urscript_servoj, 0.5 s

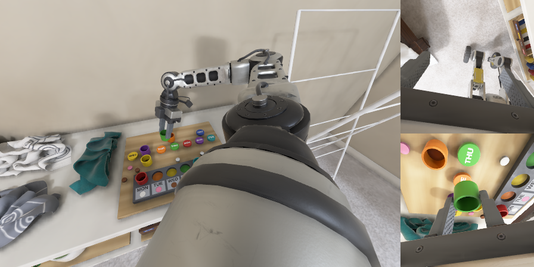R joints 71 90 -82 107 -77 67 -55, 375 -391 115, 13 31 -94, -92 39 0, 39. L joints -25 126 40 115 123 -85 44, 362 269 305, 0 0 -100, 0 -100 0, 110. Torso joints 414. Base. Head -66 43. Camera 74 -76 493, 30 -67 -68, -91 -41 0
servoj([1.2467, 1.5661, -1.4357, 1.8594, -1.3439, 1.1763, -0.9570]) # right
rq_move(165) # right
servoj([-0.4311, 2.2001, 0.6934, 2.0124, 2.1523, -1.4760, 0.7610]) # left
rq_move(0) # left
set_torso([0.414])
set_base([0.000, 0.000, 0.0000])
set_head([-1.1531, 0.7506])

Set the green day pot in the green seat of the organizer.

servoj([1.1793, 1.8066, -1.5784, 2.2791, -1.4774, 0.9709, -0.8624]) # right
rq_move(177) # right
servoj([-0.4289, 2.2013, 0.6950, 2.0101, 2.1548, -1.4790, 0.7601]) # left
set_torso([0.413])
set_head([-1.1503, 0.7508])
